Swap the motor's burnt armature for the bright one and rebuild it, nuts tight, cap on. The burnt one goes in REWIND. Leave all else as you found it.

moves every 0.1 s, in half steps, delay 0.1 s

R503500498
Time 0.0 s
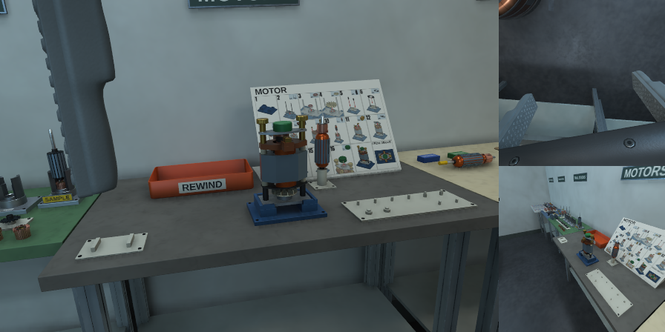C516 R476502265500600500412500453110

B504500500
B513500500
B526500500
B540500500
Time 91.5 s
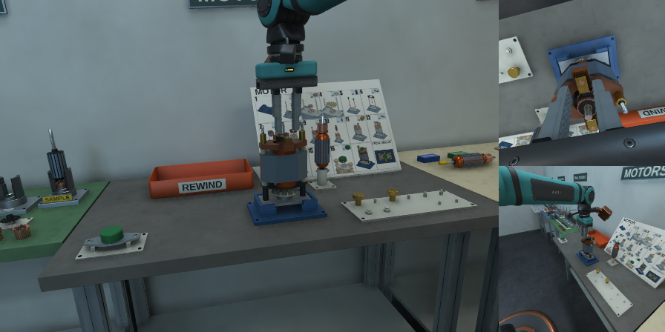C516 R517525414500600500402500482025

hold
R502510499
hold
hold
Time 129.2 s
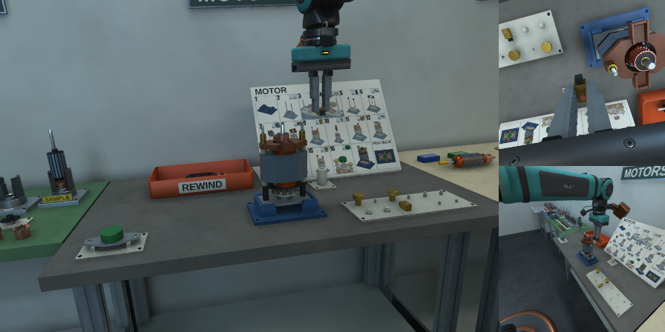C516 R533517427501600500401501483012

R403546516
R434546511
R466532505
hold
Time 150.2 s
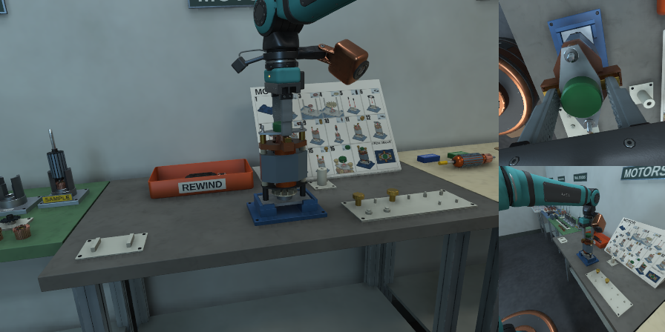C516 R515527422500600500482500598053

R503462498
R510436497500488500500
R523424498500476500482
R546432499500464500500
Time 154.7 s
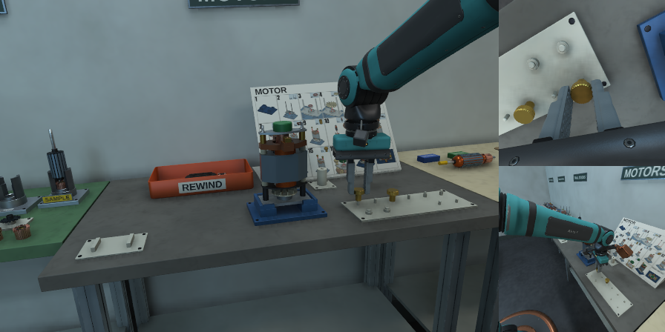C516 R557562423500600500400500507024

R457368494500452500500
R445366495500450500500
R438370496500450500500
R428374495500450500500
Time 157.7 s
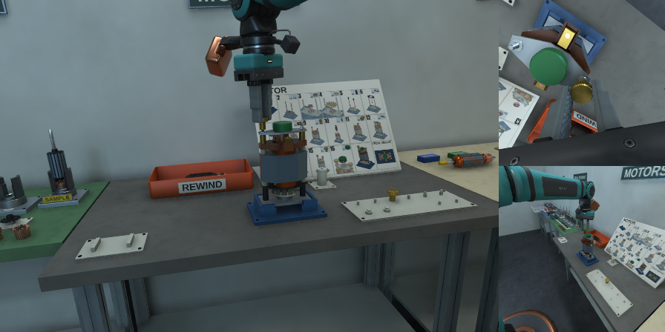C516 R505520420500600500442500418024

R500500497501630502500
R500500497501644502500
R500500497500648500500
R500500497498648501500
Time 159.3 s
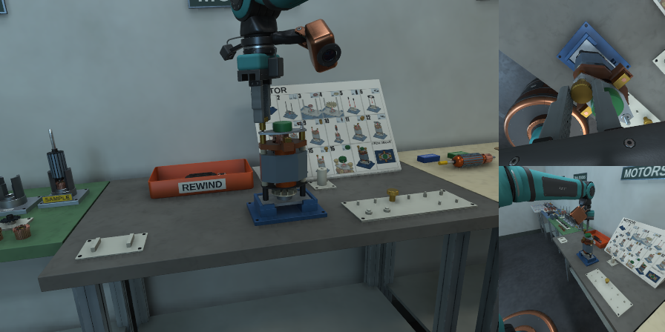C516 R505520420500600500542500591024

hold
hold
hold
hold
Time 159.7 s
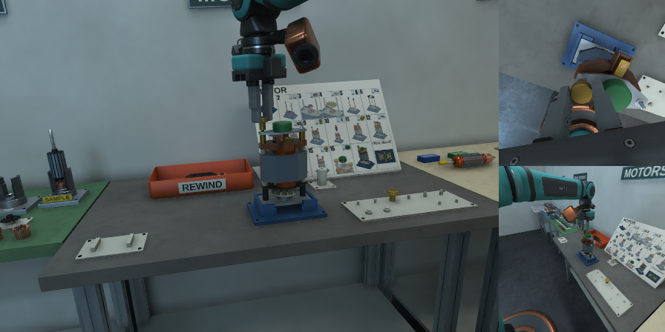C516 R505520420500600500571500570024

R499500498501454502510
R499500498501406502500
R500498497500368500500
R503496498500354500500
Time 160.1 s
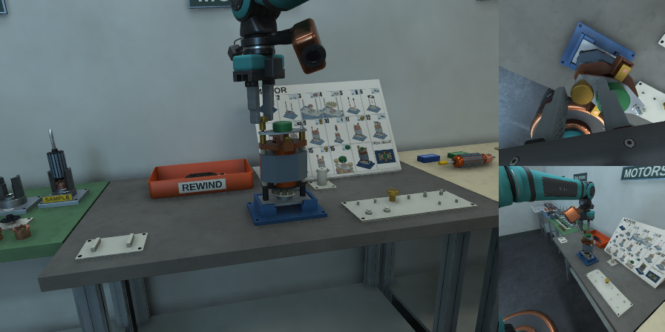C516 R505521420500600500557500582034

R503496498502352499500
R502498499502350499500
R500498497502352499500
R500496497500352500500
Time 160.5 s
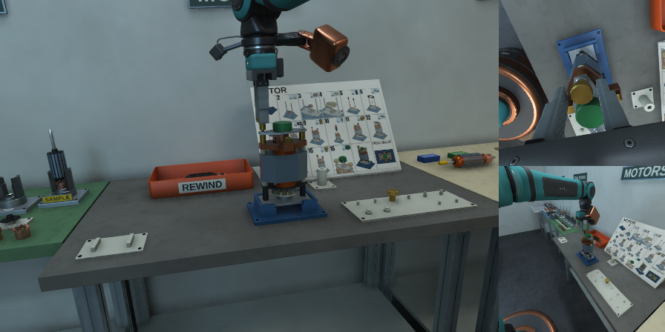C516 R505520420500600500478500598034

R502496499500352500500
R502496499501350502500
R502498499501350502500
R500498497501350502500
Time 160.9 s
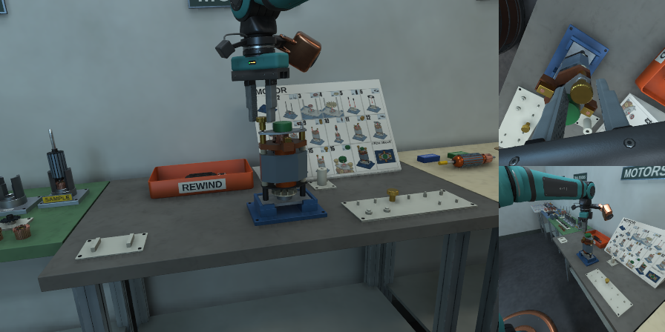C516 R505520420500600500413501549034

R502498499501352502500
R502498499501352502500
R502496499501352502500
R502496499500352500500
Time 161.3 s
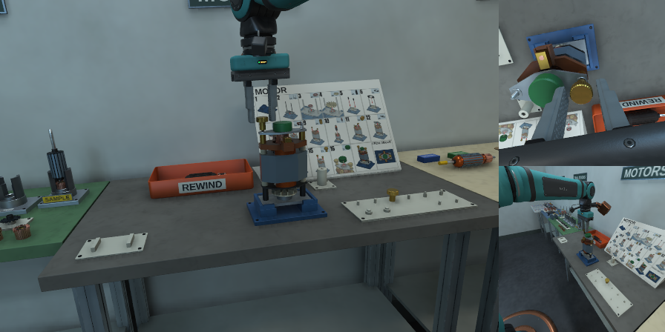C516 R505520420500600500402500478034

R500496497500350500500
R502498499500350500500
R502498499500350500500
R502498499500352500500
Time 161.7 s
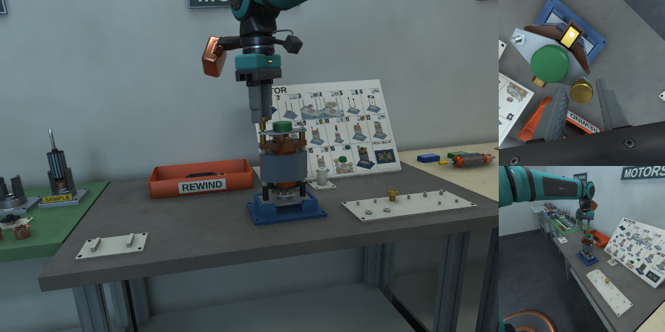C516 R505520420500600500460500408034

R502498499500352500500
R502496499498352501500
R502496499498352501500
R502496499498366501479
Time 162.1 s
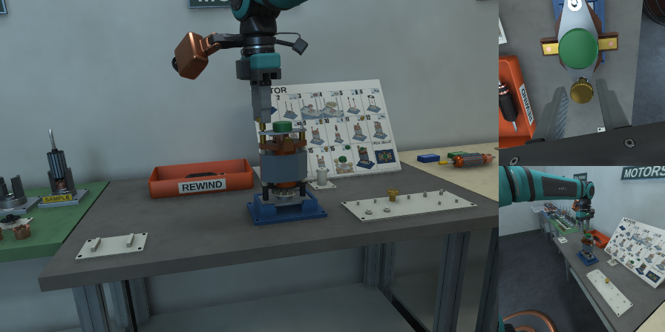C516 R505520420500600501541501409034

R500498497500444500500
R500498497500534500500
R500498497500606500500
R500498497500638500500
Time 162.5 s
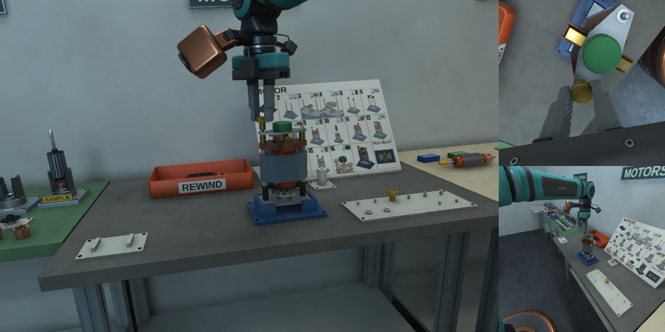C516 R505520420500600500576501435023

R500498497500648500500
R502498499500650500500
R502498499498648501500
R500498497500648500500
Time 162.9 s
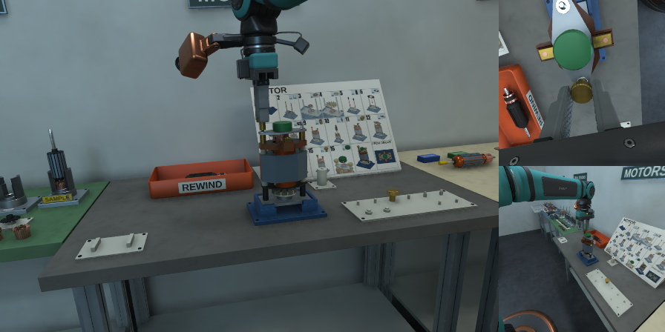C516 R505520420500600500508500400023

R500498497500648500500
R500498497500650500500
R500498497500650500500
R500498497500650500500
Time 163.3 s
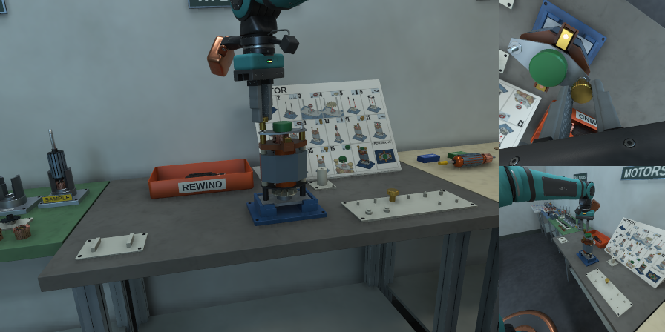C516 R505520420500600500431500427023

R502498499500648500500
R502498499500648500500
R502498499500648500500
R500498497500650500500
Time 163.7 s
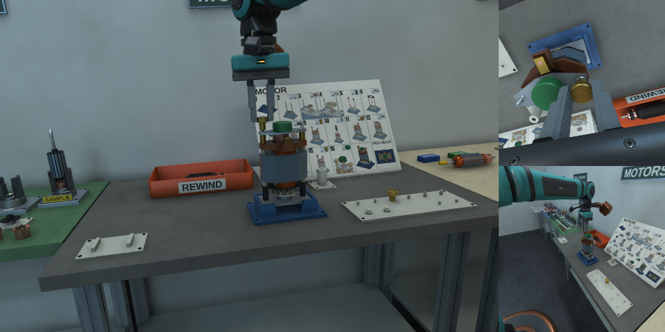C516 R505520420500600500400500502023

R500498497500650500500
R500498497500650500500
R502498499500648500500
R502498499500648500500
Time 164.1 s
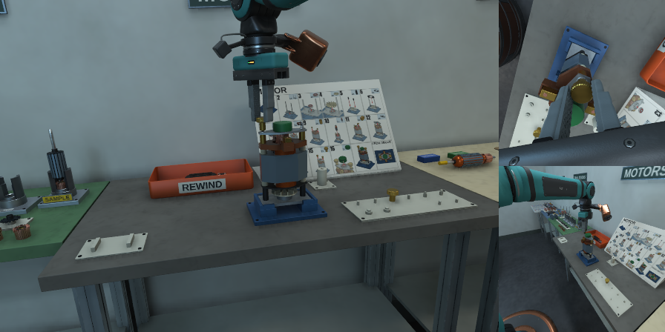C516 R505520420500600500427500569023

R502498499500648500500
R502498499500650500500
R502498499500650500500
R502498499500642500500
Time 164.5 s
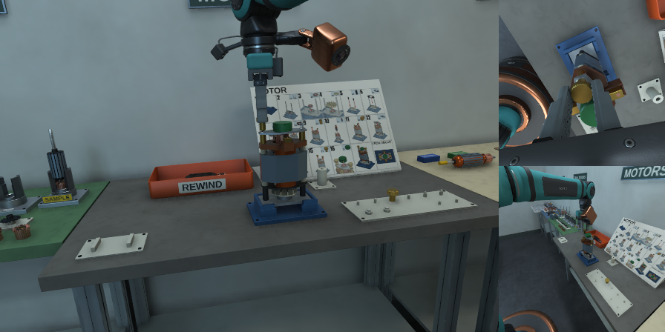C516 R505520420500600500512500599023

R500498497500602500500
R500498497500556500500
hold
R502498499500506500500
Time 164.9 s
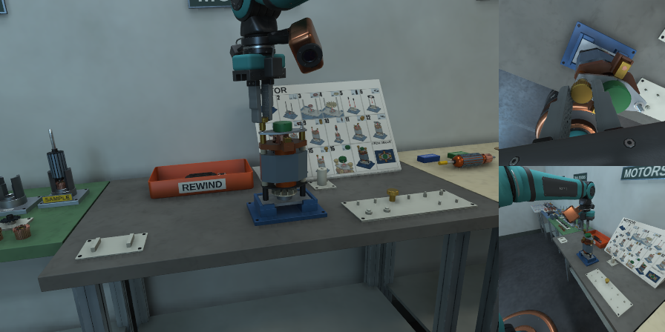C516 R505520420500600500569500572023

hold
hold
hold
R500498497500454500510
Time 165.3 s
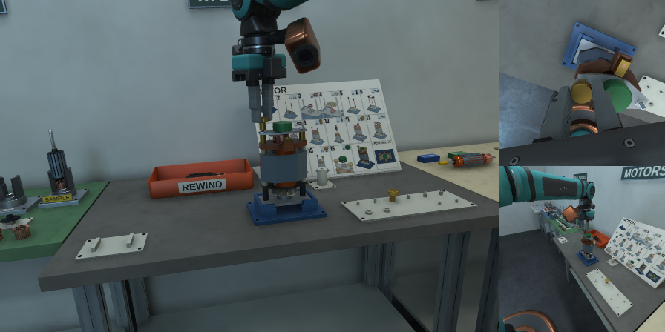C516 R505520420500600500571500570023

R500498497500408500500
R500498497500368500500
R502498499502354499500
R502498499502352499500
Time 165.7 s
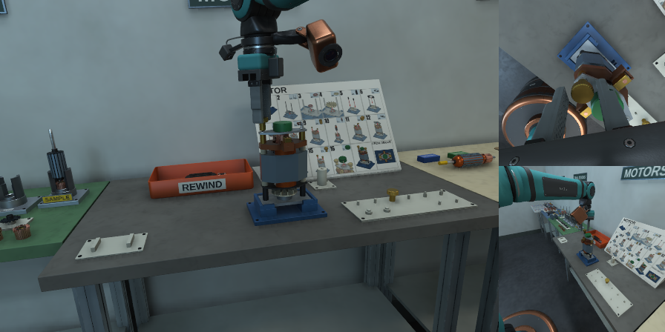C516 R505520420500600499530501595033

R502498499503350500500
R502498499500352500500
R502498499500350500500
R502498499500352500500
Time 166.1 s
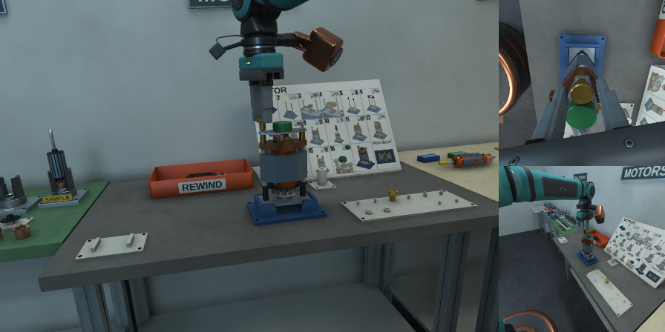C516 R505520420500600500449500586033

R500498497501350502500
R500496497501352502500
R500496497501352502500
R502496499501352502500
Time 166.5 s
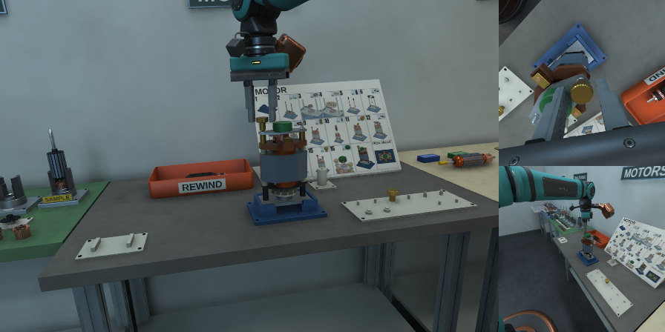C516 R505520420500600500402500520033

R502498499501350502500
R502498499501350502500
R502498499501350502500
R502498499500352500500
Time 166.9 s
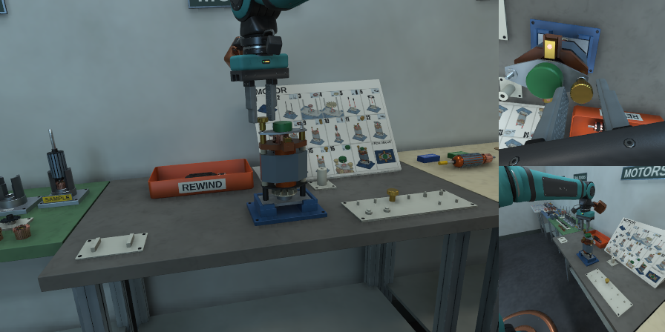C516 R505520420500600500420500440033

R502498499500352500500
R502498499500352500500
R502498499500352500500
R502498499500352500500
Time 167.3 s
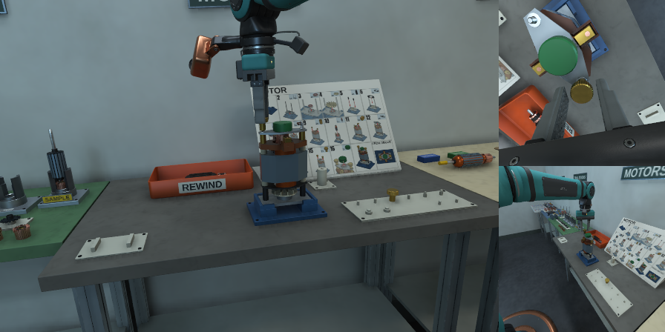C516 R505520420500600500490500401033

R500498497500350500500
R500498497498350501500
R502496499498366501479
R502496499498444501500
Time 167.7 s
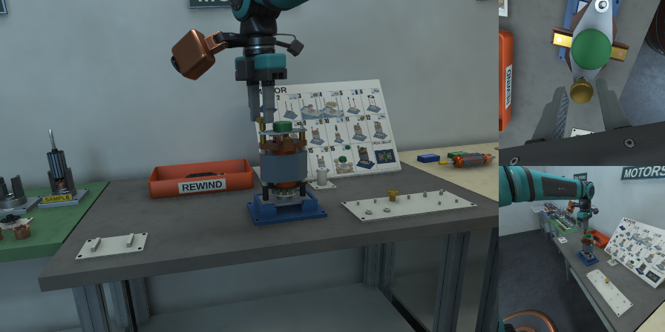C516 R505520420500600501567501426033

R502498499500534500500
R502498499500606500500
R502498499500638500500
R502498499500648500500
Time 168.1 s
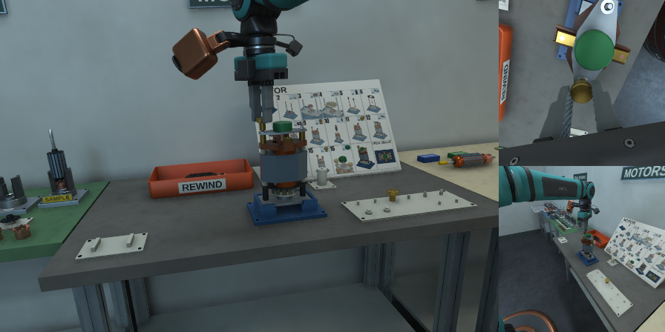C516 R505520420500600500557500418023

R502498499500650500500
R502498499500650500500
R502498499500650500500
R502498499500648500500
